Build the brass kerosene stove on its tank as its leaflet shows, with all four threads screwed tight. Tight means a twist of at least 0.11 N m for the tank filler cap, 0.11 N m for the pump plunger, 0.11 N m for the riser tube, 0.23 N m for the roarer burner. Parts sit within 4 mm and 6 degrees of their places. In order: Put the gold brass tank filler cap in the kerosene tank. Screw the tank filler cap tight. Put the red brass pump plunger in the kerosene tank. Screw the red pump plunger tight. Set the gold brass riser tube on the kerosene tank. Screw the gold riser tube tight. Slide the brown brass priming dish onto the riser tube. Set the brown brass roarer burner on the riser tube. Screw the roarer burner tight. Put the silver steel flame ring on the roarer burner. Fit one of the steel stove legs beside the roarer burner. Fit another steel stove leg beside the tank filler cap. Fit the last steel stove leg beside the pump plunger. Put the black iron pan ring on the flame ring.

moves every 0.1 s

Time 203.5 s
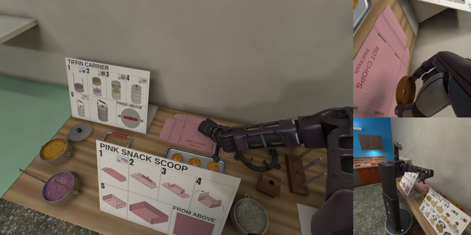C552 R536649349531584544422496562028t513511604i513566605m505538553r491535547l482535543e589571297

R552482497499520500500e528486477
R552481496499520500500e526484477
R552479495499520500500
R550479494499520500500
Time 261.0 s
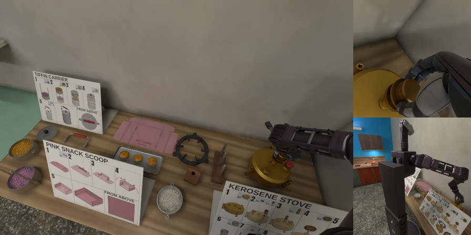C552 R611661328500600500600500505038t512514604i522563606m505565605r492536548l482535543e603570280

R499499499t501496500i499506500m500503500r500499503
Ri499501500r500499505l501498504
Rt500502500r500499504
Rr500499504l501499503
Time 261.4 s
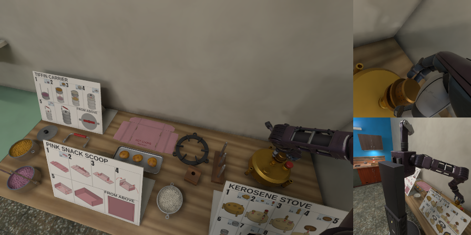C552 R611661328500600500600500505047t513509604i520569605m505569605r492534553l482533548e603570280

Rr500500502
hold
Rr500500501l500500501
hold
hold
R499500499
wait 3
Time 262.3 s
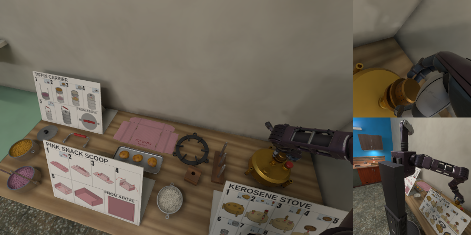C552 R611661328500600500600500505046t513510604i520568605m505568605r492534556l482532550e603570280

R498490499500499500500
R498481499499496500500
R498479499498490500500
R495483499497484500500t500494500i499506500m500506500
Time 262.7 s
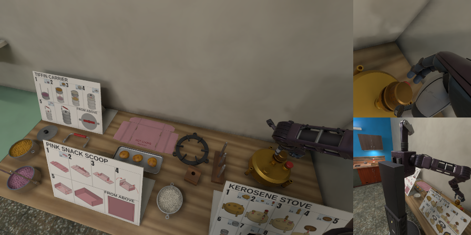C552 R610654327500600498599500515046t513510604i520569605m505569605r492534556l482532550e606567277

R492487499496482501500m500507500
R490488500496481501500t500494500
R487490499496480500500i500502500
R485492499496480499500
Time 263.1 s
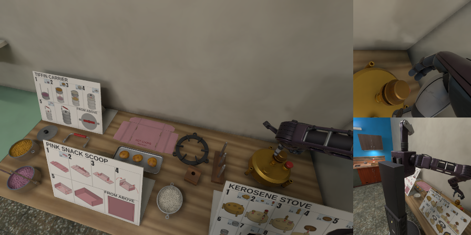C552 R606650327501600493591502541059t513504604i520574605m505575605r492534556l482532550e609564273

R484494499496481500500
R484494499496481500500
R483495499496481499500
R482496498496481499500
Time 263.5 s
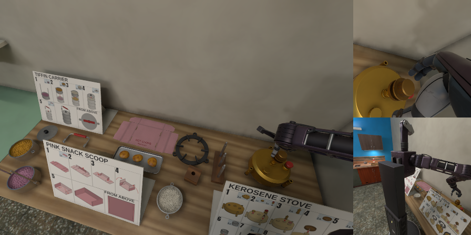C552 R600648327505599487576505564059t513503604i520575605m505575605r492534556l482532550e610563271

R482497498496481499500e501494500
R483497499496481499500e500496501
R482498499496480499500
R481498498496481498500
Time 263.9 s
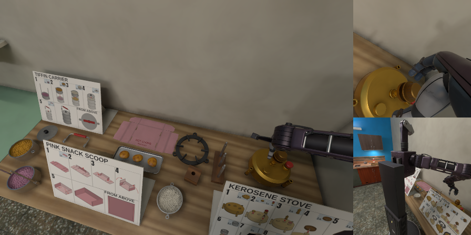C552 R593647326510598484556508583059t513503604i520575605m505575605r492534556l482532550e610562271

R481498499497481498500
R481499499497481498500
R482499499496481498500
R481499499496481498500
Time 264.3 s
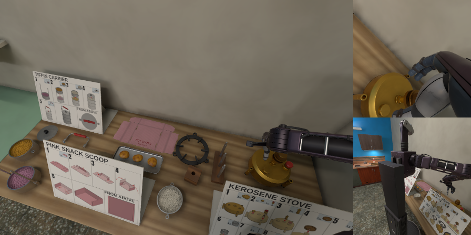C552 R586647326518597483532511594059t513503604i520575605m505575605r492534556l482532550e610562272

R481500500496480498500
R481500500497480498500
R481500500497481498500
R481501499497481498500e497497507
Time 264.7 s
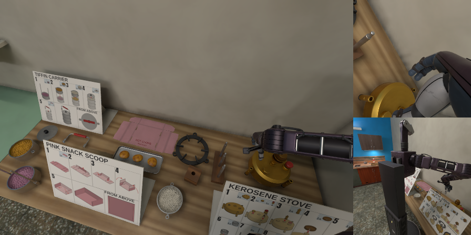C552 R579647326526595484505515599059t513503604i520575605m505575605r492534556l482532550e609562274

R481501499497481498500
R481501500497481498500
R481502500497481498500
R481502500497481498500
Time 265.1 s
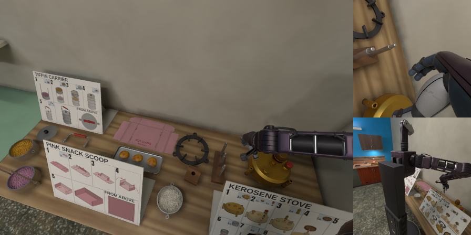C552 R571648326533594488479519596059t513503604i520575605m505575605r492534556l482532550e607561277

R481502500497480498500
R482503500498481498500
R482503500498482498500
R484503500498484498500
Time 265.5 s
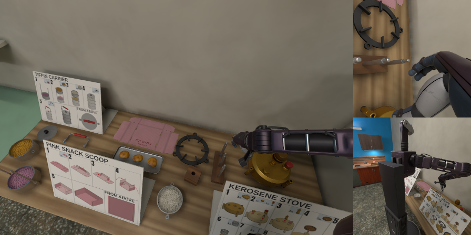C552 R565649326538592495455524586059t513503604i520575605m505575605r492534556l482532550e605562281

R490501501499490499500e498504502
hold
hold
hold
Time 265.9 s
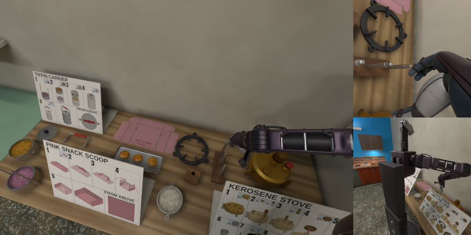C552 R563649327539592497450524583059t513503604i520575605m505575605r492534556l482532550e604563281

hold
B501503500
B504510500
B507518500
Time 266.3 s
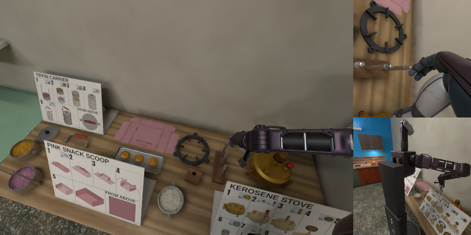C552 R562649327539592497450524583059t513503604i520575605m505575605r492534556l482532550e604563281

B509525500
B511531501
B514538501
B517544500
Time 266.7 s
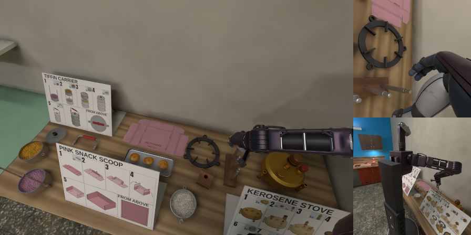C552 R563649327539592497450524583059t513503604i520575605m505575605r492534556l482532550e606563281

B519550500
B520554501
R498500500 B521559501
B523562500
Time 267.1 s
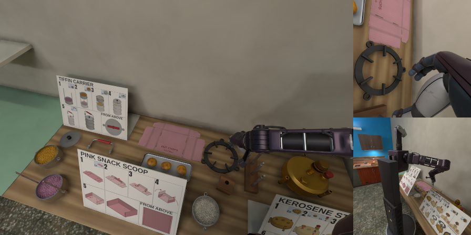C552 R563649327539592497450524583059t513503604i520575605m505575605r492534556l482532550e607563280

B524566500
B525568501
B525570501
B526571501
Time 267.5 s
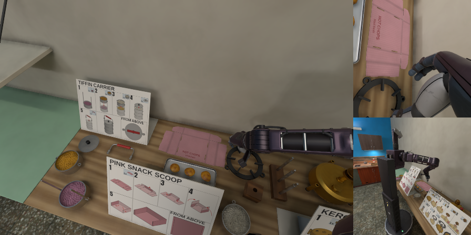C552 R563649327539592497450524583059t513503604i520575605m505575605r492534556l482532550e608563280

B526570501
B526569501
B526568500
B525566500
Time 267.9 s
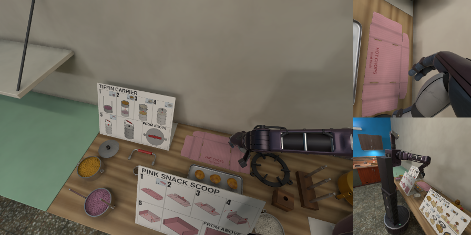C552 R563649327539592496450524583059t513503604i520575605m505575605r492534556l482532550e608563280

B523563501
B522560501
B520555501
B518549500
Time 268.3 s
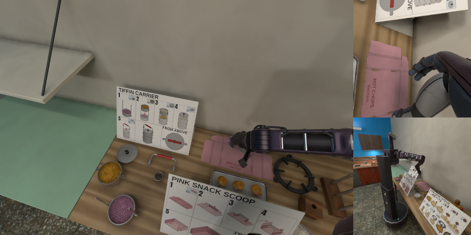C552 R564649327539592496450524583059t513503604i520575605m505575605r492534556l482532550e608563280

B516544500
B514538500
B512531501
B509524501
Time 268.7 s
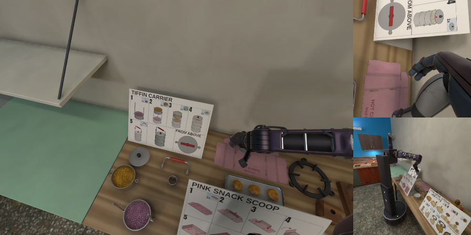C552 R564649327539592496450524583059t513503604i520575605m505575605r492534556l482532550e607563280

B506518500
B503510500
hold
hold
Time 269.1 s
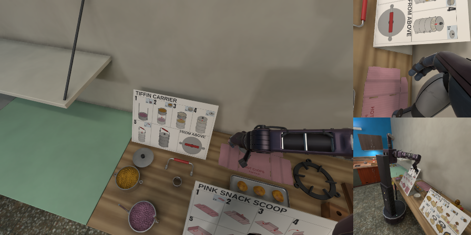C552 R564649327539592496450524583059t513503604i520575605m505575605r492534556l482532550e605563281

hold
hold
hold
hold
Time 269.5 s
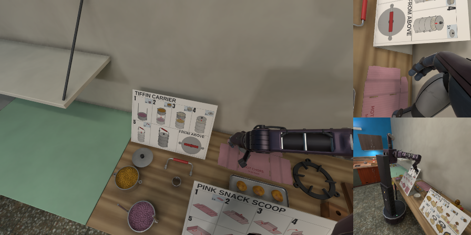C552 R563649327539592497450524583059t513503604i520575605m505575605r492534556l482532550e604563281

hold
hold
R491500502499494499500
R480501506497488499500
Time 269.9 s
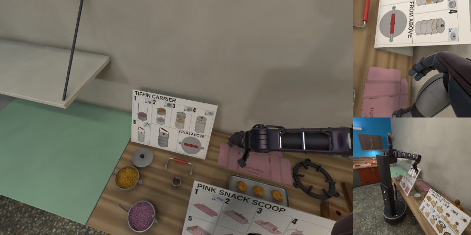C552 R561649327540592498446525580059t513503604i520575605m505575605r492534556l482532550e604563282

R470505510496484499500
R466509512496482499500
R465512510496481500500
R466513508497481502500
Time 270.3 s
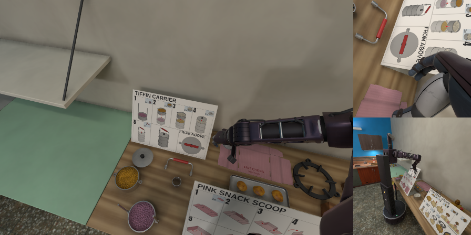C552 R548653332540592502428530562059t513503604i520575605m505575605r492534556l482532550e596564292

R468515504497482503500
R470517500498481504500
R473518497499481504500
R475519494500481505500
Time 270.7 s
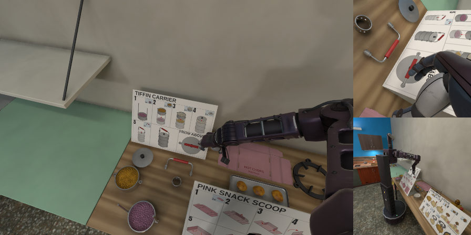C552 R536661332534594510412527540059t513503604i520575605m505575605r492534556l482532550e587567299

R477518492501482506500
R479517489502482506500
R480515487502482506500
R482514487502482506500
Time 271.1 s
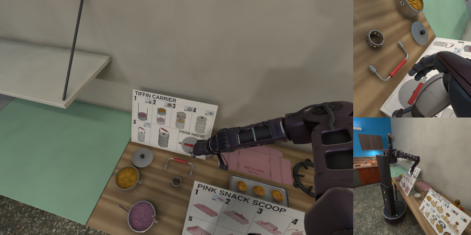C552 R527668328522596519403519516059t513503604i520575605m505575605r492534556l482532550e583572301

R482513486503482506500
R483512485504482506500
R484511484504482507500
R485510484504482507500
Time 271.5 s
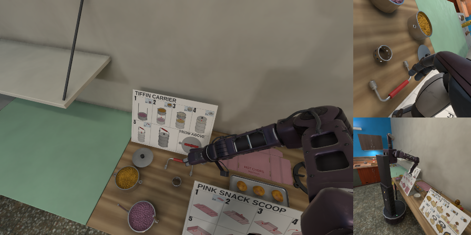C552 R520673323507596528401510491059t513503604i520575605m505575605r492534556l482532550e580576302

R485509484505482506500
R485508485505483506500
R485508485505483506500
R486508485505483506500
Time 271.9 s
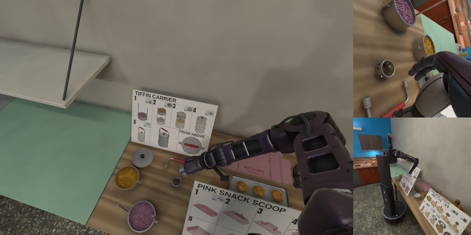C552 R514676317491593535406503467059t513503604i520575605m505575605r492534556l482532550e578580301

R487509485506483506500
R487510485506483506500
R485512484507484505500
R482516483508486505500
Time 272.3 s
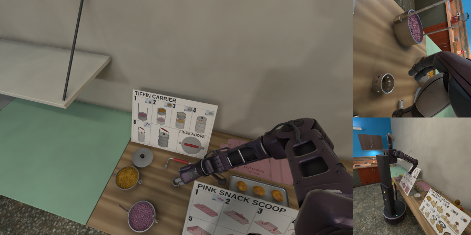C552 R508681311475589539416500446059t513503604i520575605m505575605r492534556l482532550e574586300

R483519486508490505500
R487519491506493504500
R493512496504497503500
hold
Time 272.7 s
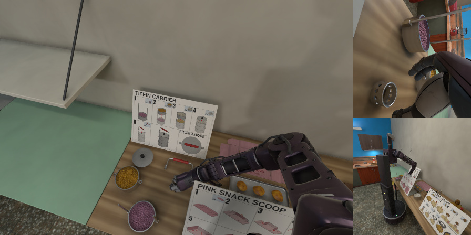C552 R503687308467584543421500439059t513503604i520575605m505575605r492534556l482532550e572595296

R499500499
hold
R498501500
R495509504
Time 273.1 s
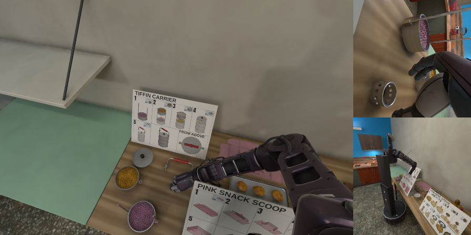C552 R503688308467584543421500439059t513503604i520575605m505575605r492534556l482532550e572595296

R493518507
R492522507
R494521505t500502500
R497520502t500507500i500497500m500497500r500500499
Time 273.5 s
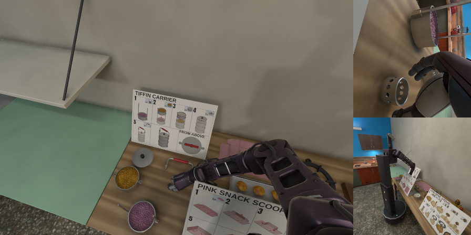C552 R501696311466584543421500439058t513504604i520575605m505575605r492534556l482532550e565601295

R499518500t500503500r499500500
R499511500t500505500
Rt500499500
hold
Rt500505500i500494500m500494500r501500500
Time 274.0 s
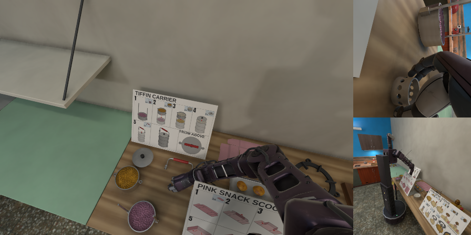C552 R501700311467584543421500439052t513508604i520572605m505572605r491534556l482532550e561605293

Ri500489500m500488500
Rt500502500i500499500m500499500
Rt500507500i500498500m500498500r500500499l500501499
Rt500512499i500497499m500498499r500500497l500500498
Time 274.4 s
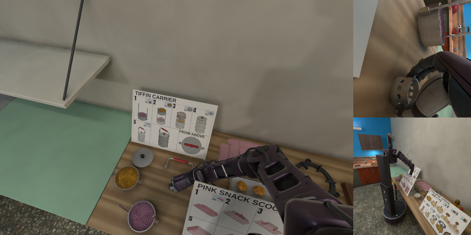C552 R501700311467584543421500439042t513512604i520567605m505567605r492534555l482533550e561605293

Rt501514498i500494499m500494499l501500498
Rt501512498i500493499m500494499l501500498
Ri499492499m500494499r500500498l501500498
Rr500500498l500500498
Rr500500498l500500498
Rr500500498l500500498
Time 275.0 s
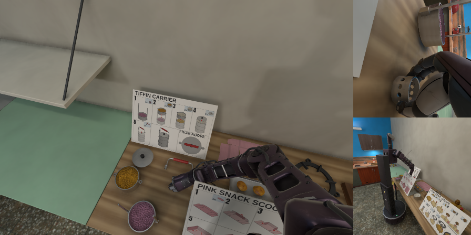C552 R501700311467584543421500439037t513516604i520565605m505565605r492534551l482533546e561605293

hold
Rr500500498l500501498
R499497499
R500486499499502502500
R501473500498504504500r499501499l500501499
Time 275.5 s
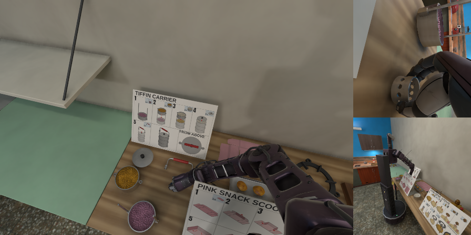C552 R501698311466584543420499440037t513516604i520565605m505565605r492533549l482534544e563603293

R505458501497507506500
R509449501497509507500
R516446502498509507500
R522448503499509506500r500501499
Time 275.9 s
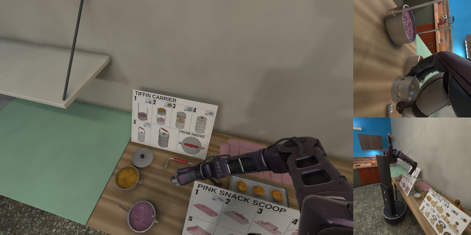C552 R505679312464582544414490450037t513516604i520565605m505565605r491534548l482535543e579593293

R531455504500509506500
R540463505500509505500
R547473507501509504500
R552480508501509503500
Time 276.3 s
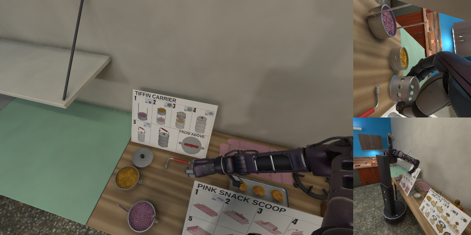C552 R520663314465580549409484461037t513516604i520565605m505565605r491535547l482535543e596581284

R554484508502508502500
R553485508502508501500e523476478
R553485509502509500500
R551484510501509499500
